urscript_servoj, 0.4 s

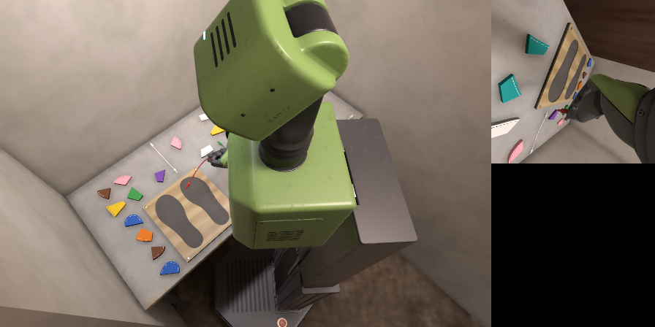R joints -58 43 100 19 -61, 207 -352 131, 83 -30 -47, 17 94 -30, 0, tips 15 40 125, 17 55 126, 7 44 66, -10 42 59. Torso joints 916. Base. Camera 118 226 1105, -3 -49 -87, -100 5 1
servoj([-1.0108, 0.7466, 1.7373, 0.3271, -1.0671])
rq_move(255)
set_thumb([0.015, 0.040, 0.125])
set_index([0.017, 0.055, 0.126])
set_middle([0.007, 0.044, 0.066])
set_ring([-0.010, 0.042, 0.059])
set_torso([0.916])
set_base([0.000, 0.000, 0.0000])

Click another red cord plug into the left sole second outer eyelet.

servoj([-0.8939, 0.6518, 1.9961, -0.1120, -1.0108])
set_thumb([0.015, 0.048, 0.123])
set_index([0.018, 0.047, 0.124])
set_middle([0.007, 0.044, 0.067])
